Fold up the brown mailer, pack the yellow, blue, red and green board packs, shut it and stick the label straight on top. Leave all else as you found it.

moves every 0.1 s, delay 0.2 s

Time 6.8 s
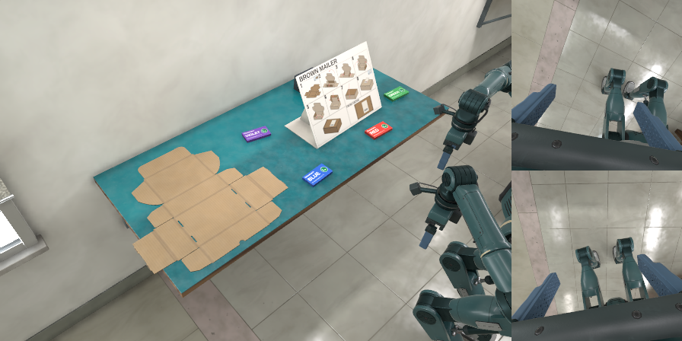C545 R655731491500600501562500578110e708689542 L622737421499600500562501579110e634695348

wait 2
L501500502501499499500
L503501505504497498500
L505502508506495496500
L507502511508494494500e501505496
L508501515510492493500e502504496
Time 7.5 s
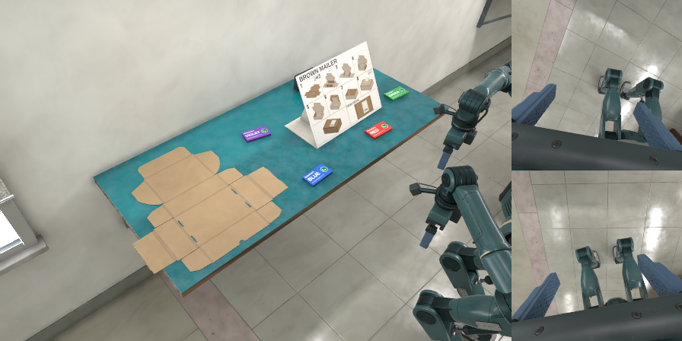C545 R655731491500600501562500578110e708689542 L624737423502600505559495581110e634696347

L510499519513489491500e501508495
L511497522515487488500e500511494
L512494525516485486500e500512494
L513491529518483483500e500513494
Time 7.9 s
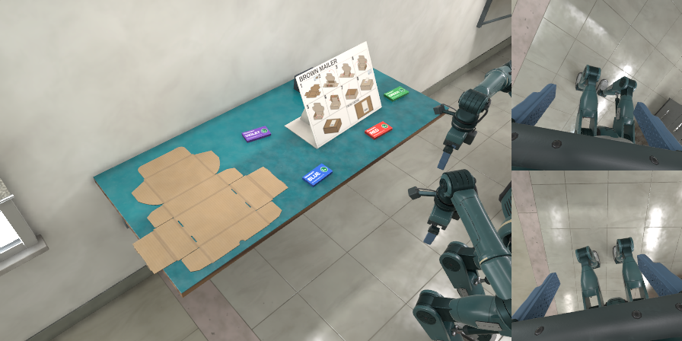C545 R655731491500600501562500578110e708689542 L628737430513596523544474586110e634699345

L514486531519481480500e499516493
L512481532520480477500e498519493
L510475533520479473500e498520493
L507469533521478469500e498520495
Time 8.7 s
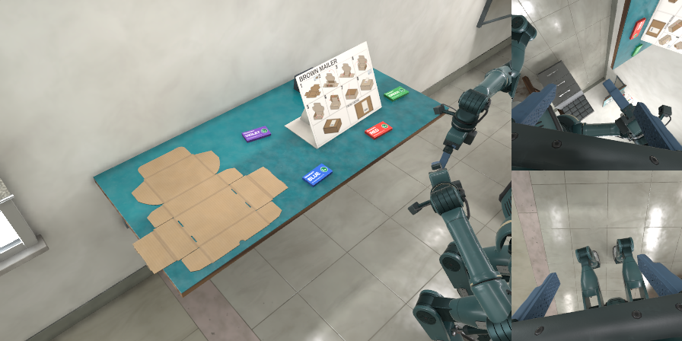C545 R655731491500600501562499578110e708689542 L635717456537543582454432557110e633713341

L476453518518480450500
L468456514517482446500
L460463511516485443500
L454472508516487440500
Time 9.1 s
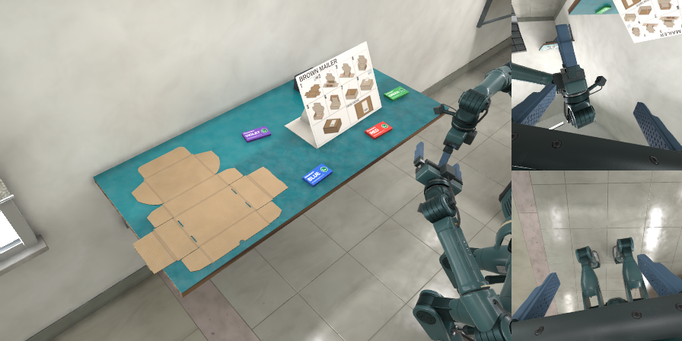C545 R655731491500600501562500578110e708689542 L626697464525496597406475524110e630722342

L450483507514489438500
L449493507513491438500
L451504507512492438500
L454517507510492439500
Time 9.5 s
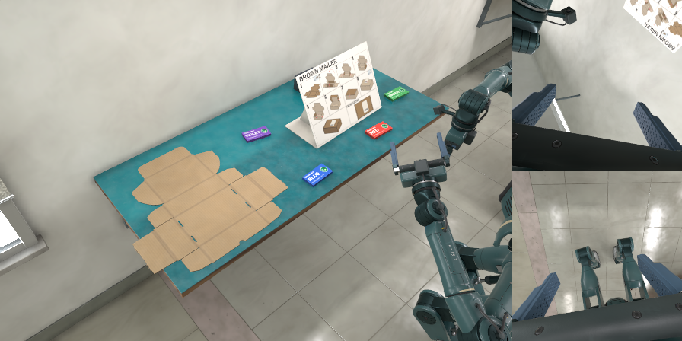C545 R655731491500600501562500578110e708689542 L606689467492468594418556512110e625732346

L460525507509492440500
L468530506507492443500e488510515
L476533504506491446500e489504514
L484533500504490450500e490502513
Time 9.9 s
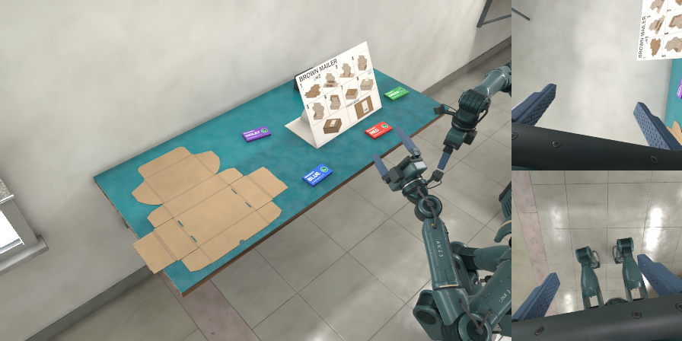C545 R655731491500600501562499578110e708689542 L589698470457479588488598517110e620738353

L491534496503489453500e491501513
L497533492500487457500e491499512
L502532489497487461500e491498514
L505532488494487465500e491495513
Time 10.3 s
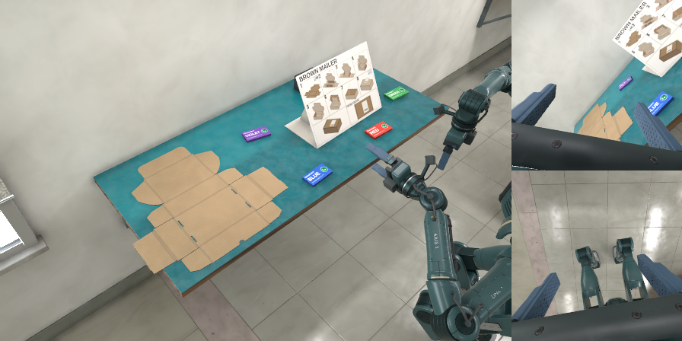C545 R655731491500600501562499578110e708689542 L584712469440512579550583525110e616738358

L507533489490488468500e489495516
L510534491484492471500e487493521
L513536496478498474500e485492526
L514534502473505479500e483490534
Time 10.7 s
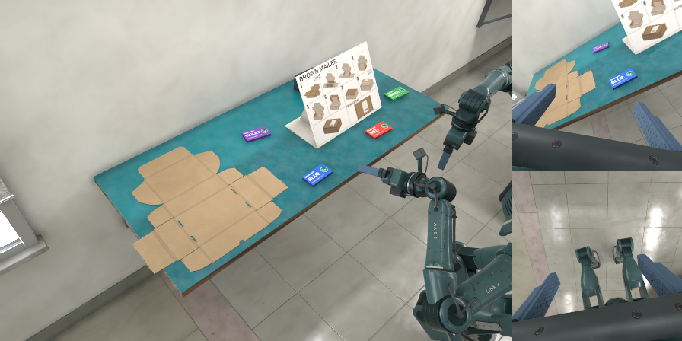C545 R655731491500600501562499578110e708689542 L587725464443550565579555526110e612736364

L514530507471512483500e484487536
L514524509472517487500e486485536
L513518510475519490500e489483533
Re500499501 L512514509478519492500e492483530
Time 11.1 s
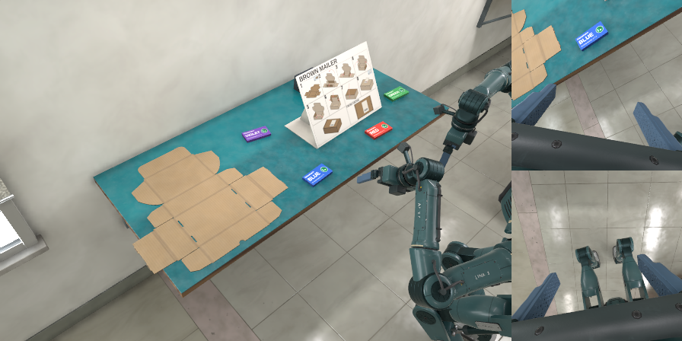C545 R655731491500600501562499578110e708689542 L593738467469584544593537495110e606731378

L510509507481518493500e495481527
L509507504482517493500e497481524
L508502503484515494500e498482523
L507499502487513495500e499485521
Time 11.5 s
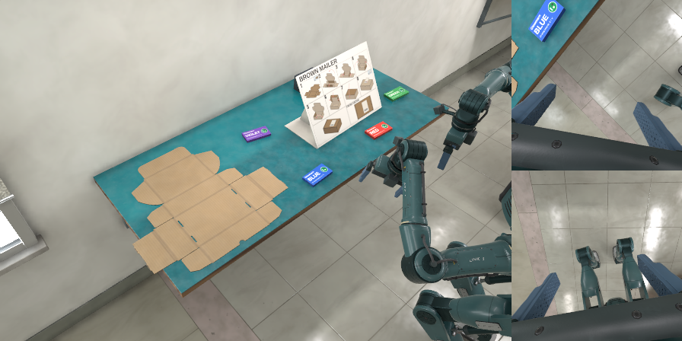C545 R655731491500600501562499578110e708688542 L597743470486596526591523465110e603725388

L506498501489512496500e500486517
L504499500490510496500e501486514
L503497500492508497500e501488513
L503497500494506498500
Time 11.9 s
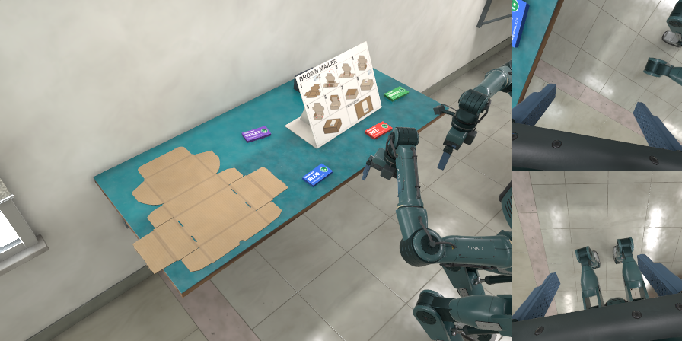C545 R655731491500600501562499578110e708689542 L600743470497600507582506444110e603717398

L502498500496504498500e501494506
L501499500
L500499500499501500500
hold
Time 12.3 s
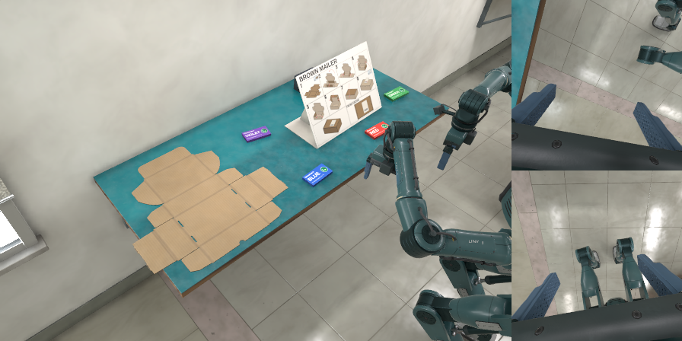C545 R655731491500600501562499578110e708689542 L601742470500600500579500438110e603715400

L500500500
hold
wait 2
R501501497498500500500
R502501494496499499500e501500501
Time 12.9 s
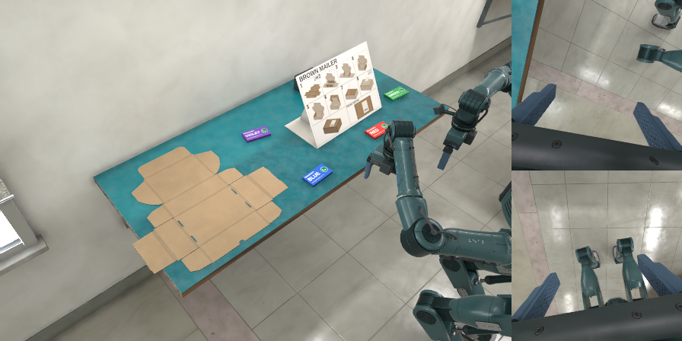C545 R655731491500600501562500578110e708689542 L601742470500600500578500438110e604714401

R503502490493498499500e503500502
R505502486490498499500e504500503
R507502482488498498500e504501504
R507500478485498498500e505501505
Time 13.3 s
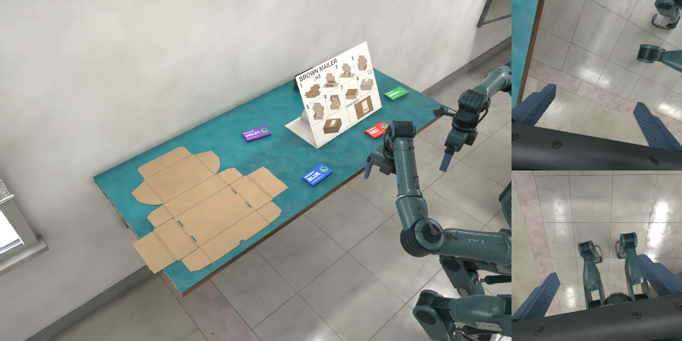C545 R656732487501600491560506579110e709689543 L601742470500600500578500438110e603715401

R508498474482498498500e506502506
R509496471479499498500e507503507
R510493469477500498500e508503508
R509488468475501498500e509503508
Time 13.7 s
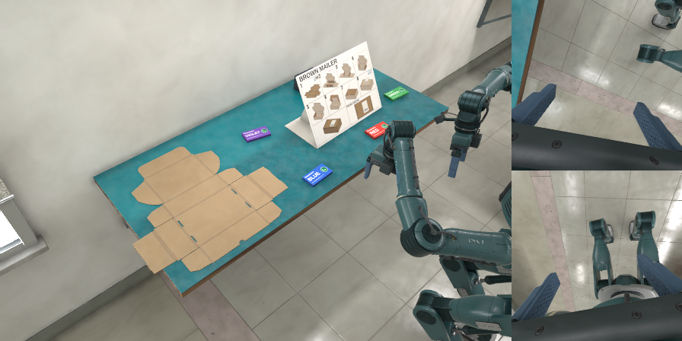C545 R659731476505594467559524577110e711689545 L601742470500600500578500438110e603715401

R507482467473503497500e509504509
R504477468471506497500e510504509
R500472470470509497500e511504510
R494465473469514496500e511504509
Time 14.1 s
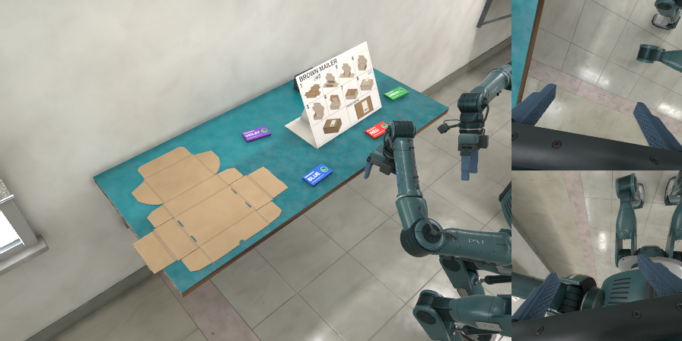C545 R662725462505575434563549561110e715691549 L601742470500600500578500438110e604714401

R484457477468519493500e509505508
R473452483468524488500e506505506
R465449492467528485500e505506506
R460449503467530482500e506505506
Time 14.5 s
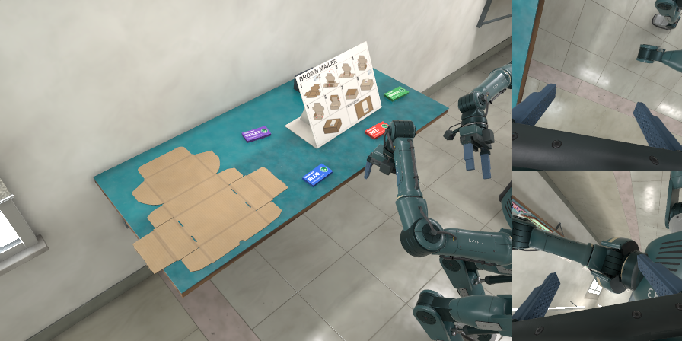C545 R658710453493544410576560523110e718692551 L601742470500600500578500438110e603714401

R456452514466531479500e506504505
R452459525466531477500e505504505
R451469536467532475500e505505505
R453481545468532473500e505506505
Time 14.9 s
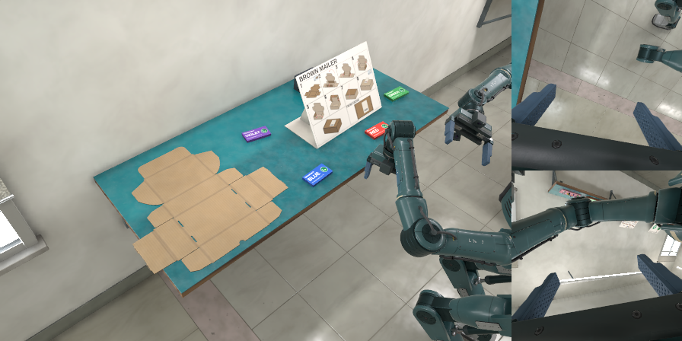C545 R638688457454503411586528457110e721693553 L601742470500600500578500438110e604714401

R456493552467532471500e505506505
R461504556467532470500e504505505
R467512557466531468500e502505504
R474518557465530467500e501505503
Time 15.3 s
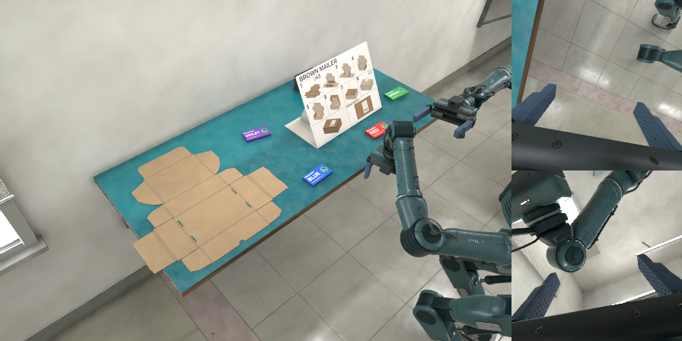C545 R620684478418494443556467424110e723695555 L601741470500600500578500438110e604714401

R481524556463531468500e500504502
R490529552463531469500e499503501
R500534547465530470500e499503501
R508538542467529470500e499503501
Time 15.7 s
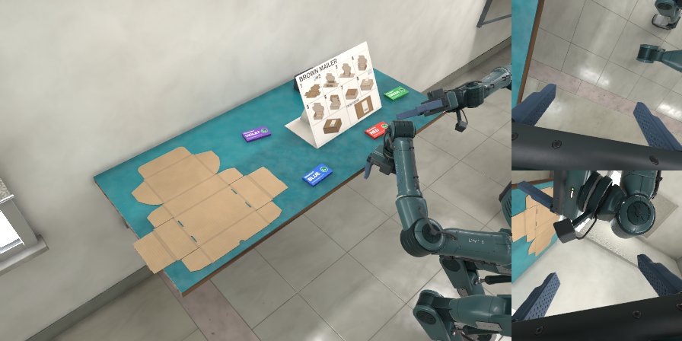C545 R612692498404513476505421439110e724697556 L601742470500600500578500438110e603714401

R516540540471529471500e500504502
R522542544476529472500e502508504
R528543551482528473500e505512507
R534542553486525473500e508514509
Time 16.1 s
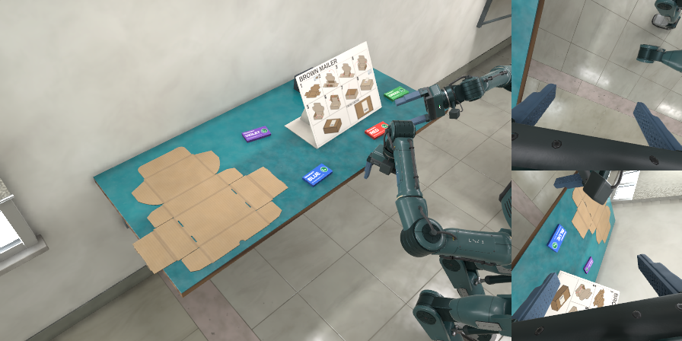C545 R617710518415553504447415494110e724699558 L601742470500600500578500438110e603714401

R539540549488522474500e509515509
R541537542489520475500e509515508
R542532535489517476500e508514507
R543528529490515477500e508512506
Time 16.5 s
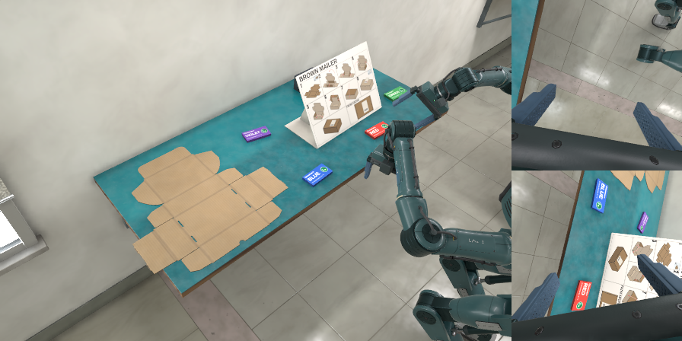C545 R633727538444581515424442530110e728706561 L601742470500600500578500438110e603715401

R542523523491512479500e507510505
R539519518492510480500e508511505
R536515514493509482500e506509504
R532511511494507484500e505508503
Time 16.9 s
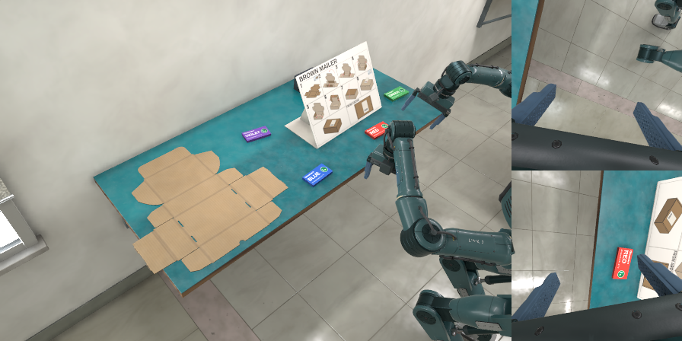C545 R650737548474596510419473551110e731711564 L601741470500600500578500438110e603714401

R527508509494506487500e506508503
R522506507495505489500
R518505505497503491500
R513503503498502494500
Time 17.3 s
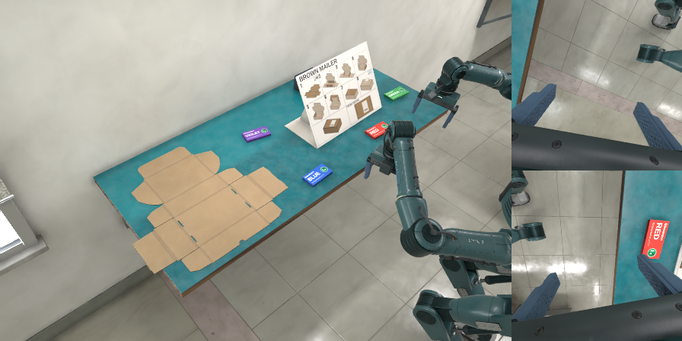C545 R662741552493600502421493560110e734714565 L601742470500600500578500438110e603714401

R508502502499501496500
R504501501
hold
hold
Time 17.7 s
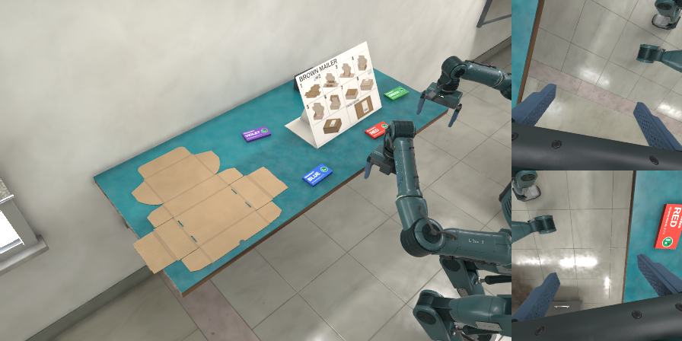C545 R666742553500600500421500562110e734714565 L601742470500600500578500438110e603714401

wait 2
B501502500
B503505499
B504507498
B505509498
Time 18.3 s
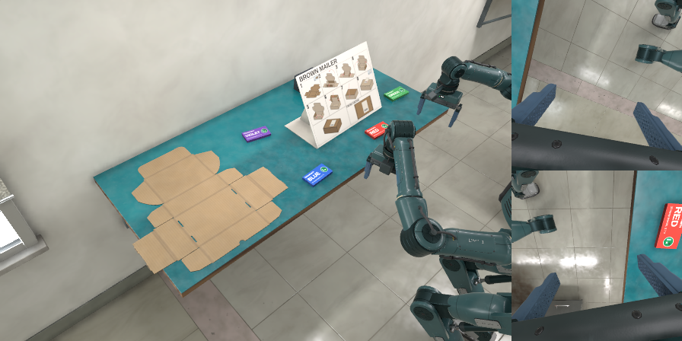C545 R665742553500600500421500562110e734714565 L600741470500600500578500438110e603714401

B506511498
B507514498
B508516497
B509517497
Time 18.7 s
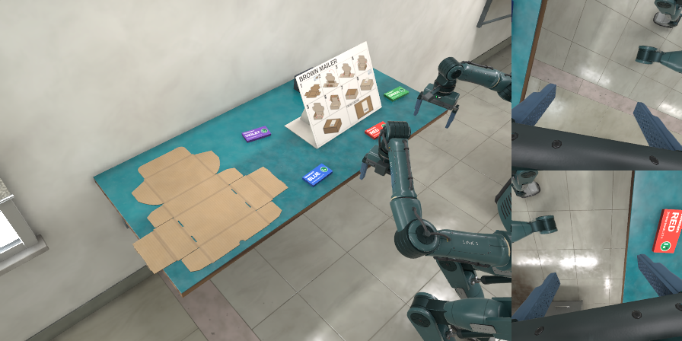C545 R661742551500600500422500562110e730714563 L595742469500600500578500437110e598714399

B511519496
B512521496
B513523495
B514525495
